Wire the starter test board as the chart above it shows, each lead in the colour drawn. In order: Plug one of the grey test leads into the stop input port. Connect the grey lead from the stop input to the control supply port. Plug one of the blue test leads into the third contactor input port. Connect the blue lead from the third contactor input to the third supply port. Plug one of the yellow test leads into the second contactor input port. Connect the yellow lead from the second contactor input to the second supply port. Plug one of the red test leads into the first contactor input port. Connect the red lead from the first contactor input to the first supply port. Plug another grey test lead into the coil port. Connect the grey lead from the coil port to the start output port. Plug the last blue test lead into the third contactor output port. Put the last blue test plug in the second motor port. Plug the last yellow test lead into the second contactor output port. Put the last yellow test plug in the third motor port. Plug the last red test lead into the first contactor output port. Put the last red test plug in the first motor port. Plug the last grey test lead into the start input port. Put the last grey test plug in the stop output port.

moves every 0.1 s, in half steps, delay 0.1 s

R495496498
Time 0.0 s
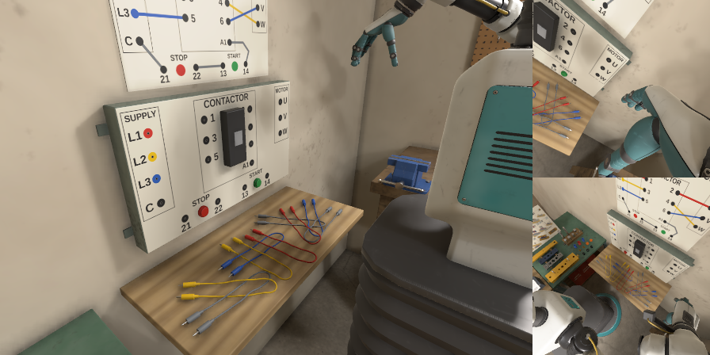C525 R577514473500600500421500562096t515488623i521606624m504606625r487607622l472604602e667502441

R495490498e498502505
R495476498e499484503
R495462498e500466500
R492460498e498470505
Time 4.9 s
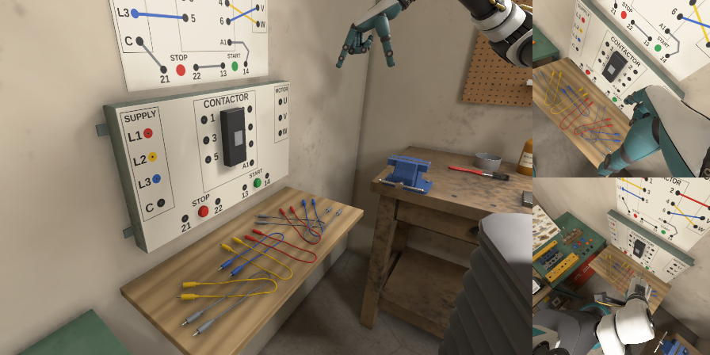C525 R557514435498599485407503538072t515488623i515606624m506543575r490540566l479539559e653502442

R439582530461546499500e440596527
R440598532459552496500e445596520
R444612532457558492500e450602510
R451622530456560491500e456602500
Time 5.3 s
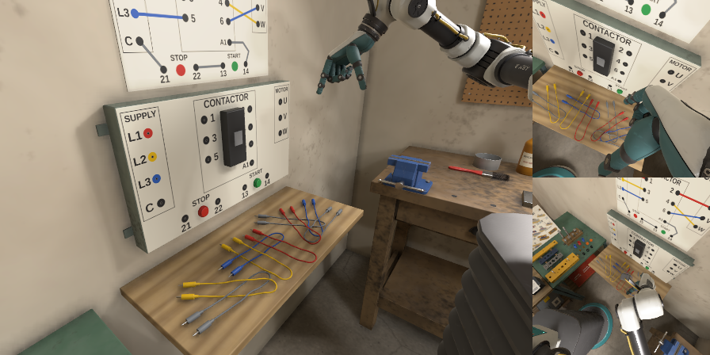C525 R546528440492593464421516559072t515488623i515606624m506543575r490540566l479539559e642517447

R459632525458560487500e467606494
R471636521462560485500e476600486
R481634515465556483500
R492628509470552483500
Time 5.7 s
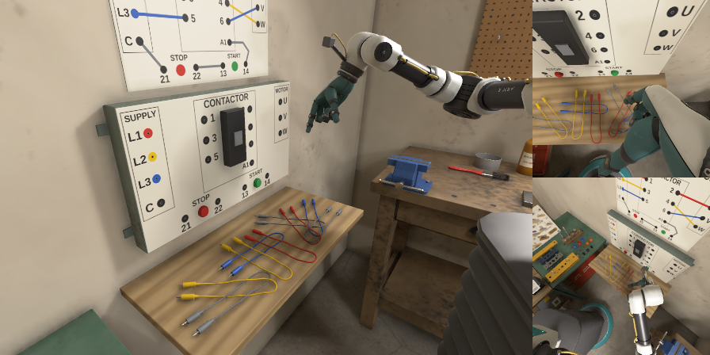C525 R536556446476577441456545577072t515488623i515606624m506543575r490540566l479539559e635538446

R500612504475546484500
R505596502480540486500
R506572499485530490500
R505546497492518493500
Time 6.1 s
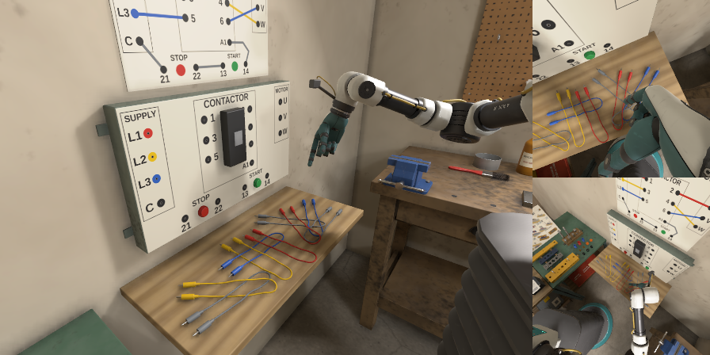C525 R535580448464569437487563576072t515488623i515606624m506543575r490540566l479539559e633554441

R502520496497508495500
R501504497499504498500
hold
R501498497
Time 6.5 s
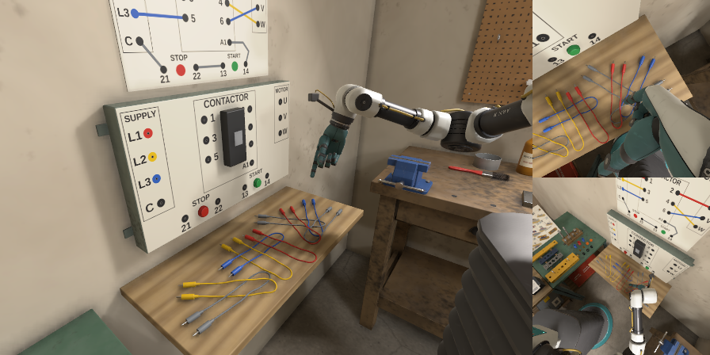C525 R535586448461567437496567574072t515488623i515606624m506543575r490540566l479539559e633558439

hold
B500500501
B501504508
B503510523
B504518540
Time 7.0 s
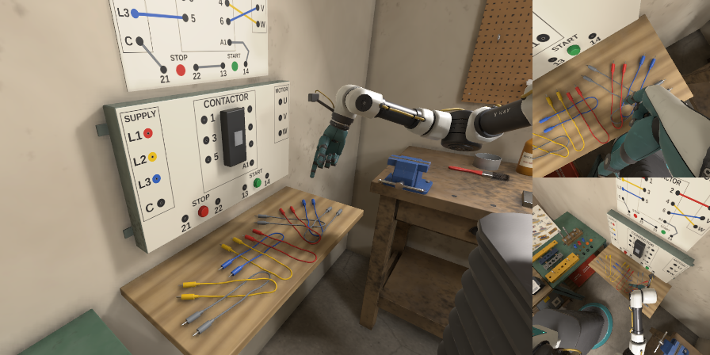C525 R535587447461567437496567574072t515488623i515606624m506543575r490540566l479539559e632557439

B505525554
B506530564
B507532570
B507533572
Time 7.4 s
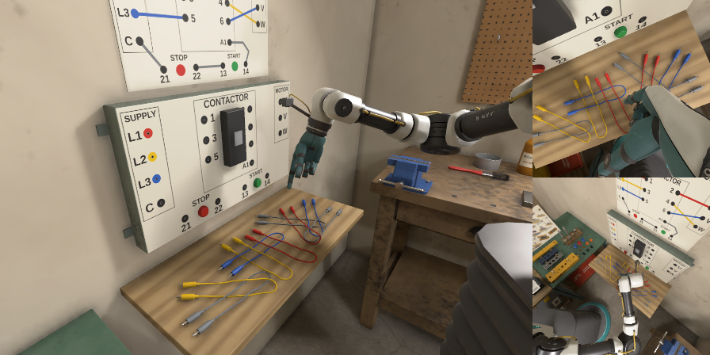C525 R513586424470567432485567573072t515488623i515606624m506543575r490540566l479539559e611558431

B506531569
B506528562
B505523551
B504516536
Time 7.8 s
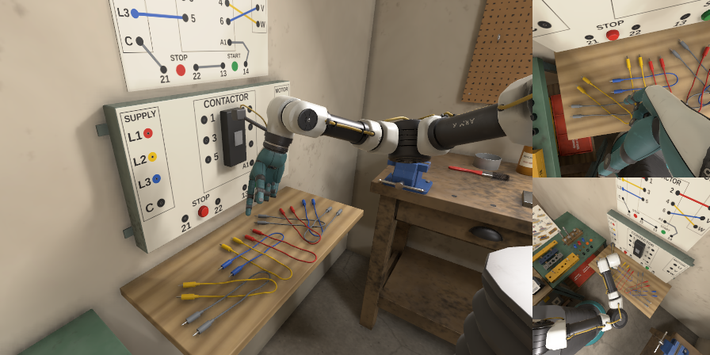C525 R489587389485567428471567568072t515488623i515606624m506543575r490540566l479539559e584557415

B502508520
hold
hold
hold
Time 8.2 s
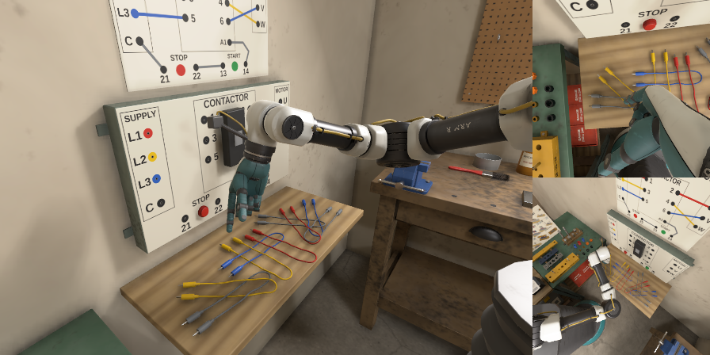C525 R482587376490567427466567566072t515488623i515606624m506543575r490540566l479539559e575557408

hold
hold
hold
hold
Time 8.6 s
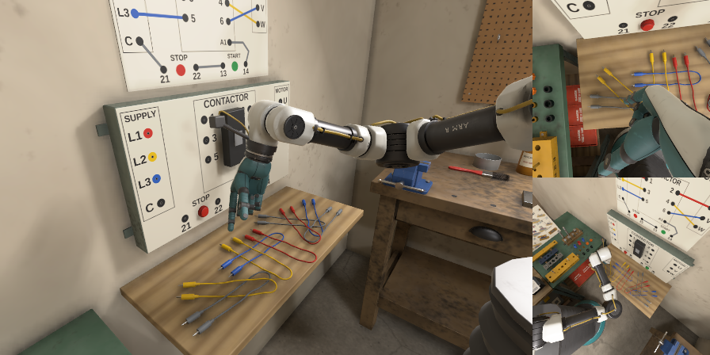C525 R483587376490567427466567566072t515488623i515606624m506543575r490540566l479539559e575557408

hold
R499502498501500502500t500501500i500499500
R492526486510494510500t500512502i500489502
R485552474520488519500t500512501i500487501
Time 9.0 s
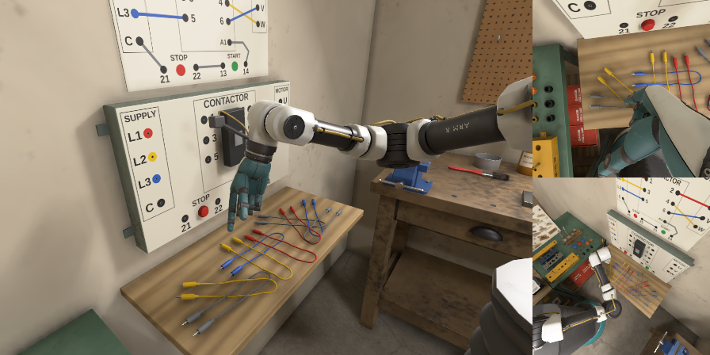C525 R483587376489567427466567566071t515488623i515605624m506543575r490540566l479539559e575558408

R480570465526486522500t500513499i500485495
R479572466527486524500t500510493i500488489
R478574469525486525500t500512486i501487483
R479574471526486526500t501511485i501489488
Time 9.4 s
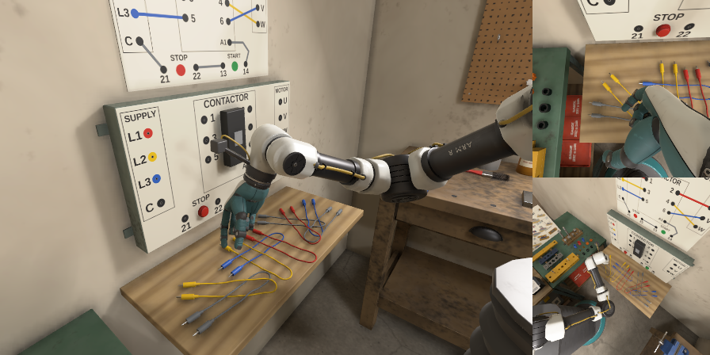C525 R479599372486576436452551572044t515505622i515585620m506543575r490540566l479539559e575576395

R481576470528486525500t501512489i501490494
R480574468528486525500t501512495i501491499
R480576468526486526500i501495500
R480576468526486526500t501508499i501495500
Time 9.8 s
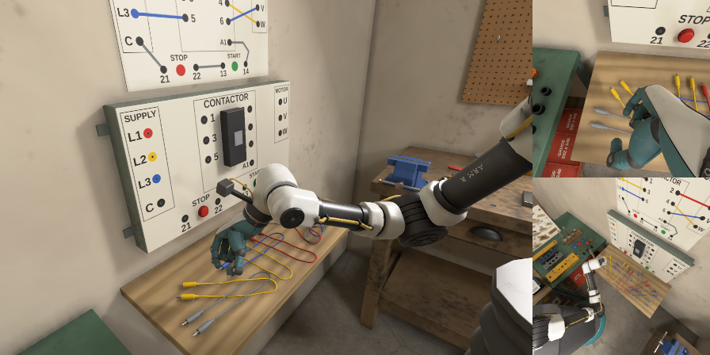C525 R474615367478583449438529573022t516520607i517571608m506543575r490540566l479539559e579590377

R481576470526486526500t500498499i500497499m500500499r500500499
R482570471525488525500t500505497i501491496m500500497r500500497l500500498
R489546481516492516500t500501500i500499500m499500500r499500500l500500501
Rm500500501r500500501l500500501
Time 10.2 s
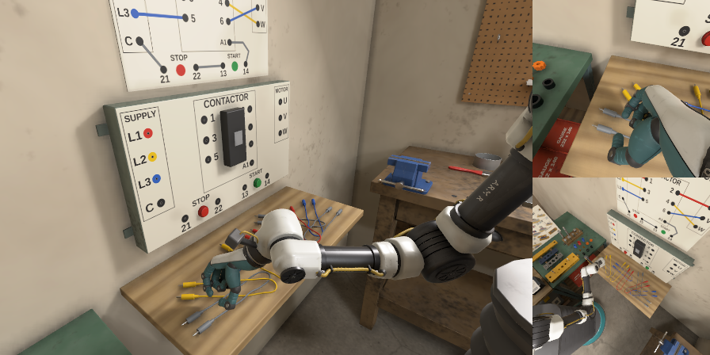C525 R469630361468586461428505569014t517525606i518565606m506544573r490540565l479539559e583598362

Rt500502500i500498500m500500501r500500501l500500501
Rt501509497i502490496m500500497r500500497l500500498
R501498497t501500501i500501501m500500501r500500501l501500500
R498506492t500498501i499505502r500500501
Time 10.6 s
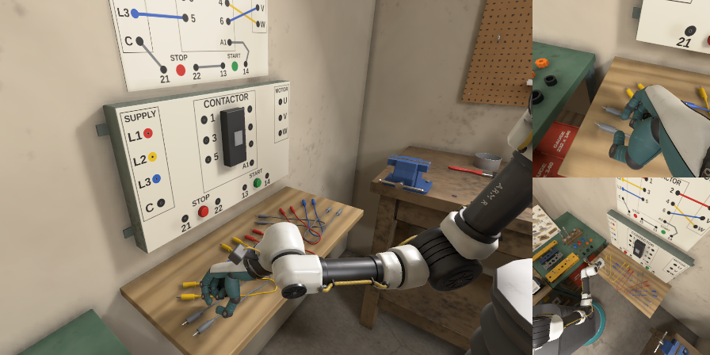C525 R469632361466586463427501568006t517531605i518561606m506543573r490540565l478539559e584599359

R490522487503500501500m500500502l500500501
R487536485503502501500
R484540484
R490532483
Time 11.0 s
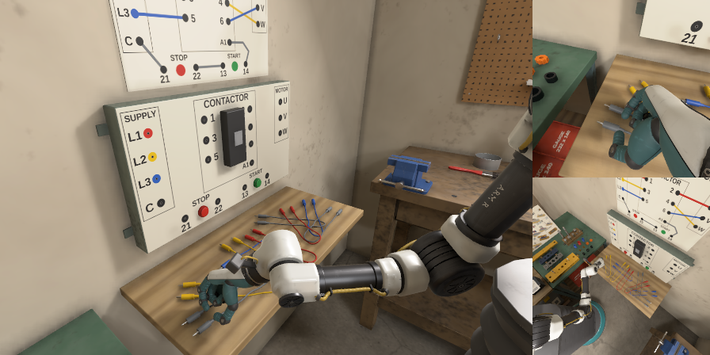C525 R467637359466587464427500569010t517529606i518565608m506543574r490540566l479539559e583599356

R501516486
R511508487
R515506489
R511506491
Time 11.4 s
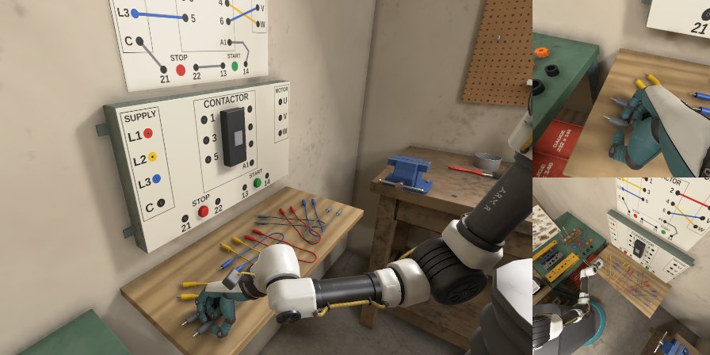C525 R466642356465587464428500569011t517529606i518566608m506543574r490540566l478539559e582600352

R510508494
R509506495
hold
Rt500499501
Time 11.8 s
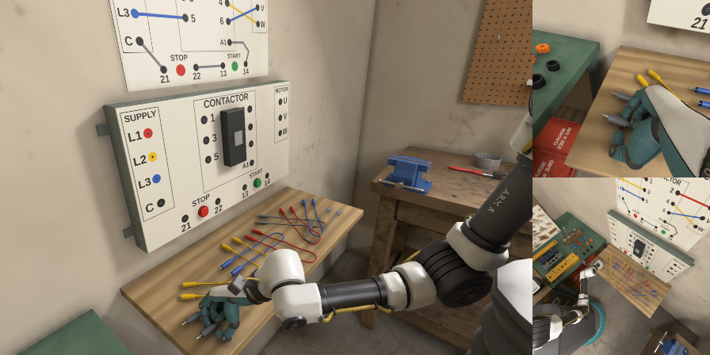C525 R468643355465587464428499569010t517529606i518566608m506543574r490540566l478539559e584600352

R502500496
Rt500504500i500495500
hold
Rt500504500i501495500
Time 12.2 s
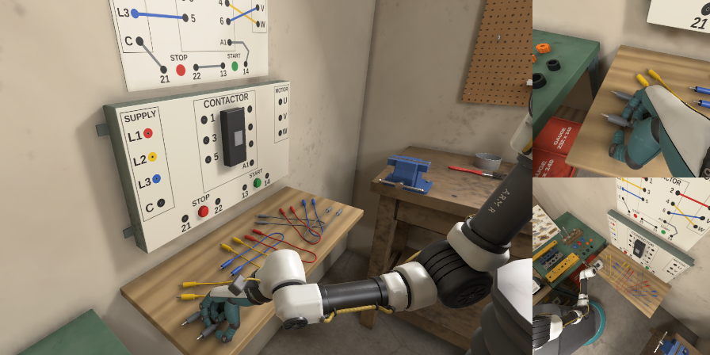C525 R468643355465587464428499569009t518530606i518565608m506543574r490540566l478539559e584600351

Ri501495500
Ri501495500
Rt500498500i500498500
Rt500504498i501495497m500500499r500500499l501500499
